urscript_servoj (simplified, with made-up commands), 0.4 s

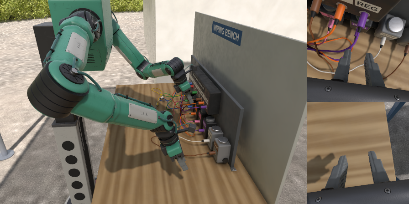R joints 18 81 -61 117 33 -41 59, 430 -453 174, 42 0 -91, 0 -100 0, 36. L joints 36 3 -62 98 9 -104 70, 538 -65 253, 43 6 -90, 14 -99 0, 23. Torso joints 904. Base. Camera 280 -1105 755, 6 90 -44, 100 -7 -2
right: servoj([0.3076, 1.4223, -1.0687, 2.0414, 0.5794, -0.7172, 1.0294])
right: rq_move(171)
left: servoj([0.6254, 0.0444, -1.0744, 1.7086, 0.1511, -1.8083, 1.2242])
left: rq_move(201)
set_torso([0.904])
set_base([0.000, 0.000, 0.0000])

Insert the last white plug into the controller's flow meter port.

right: servoj([0.3084, 1.4246, -1.0685, 2.0419, 0.5822, -0.7167, 1.0279])
left: servoj([0.5441, 0.2329, -1.0002, 1.9145, 0.1577, -1.8895, 1.3005])
set_torso([0.903])
set_base([0.000, 0.000, 0.0001])
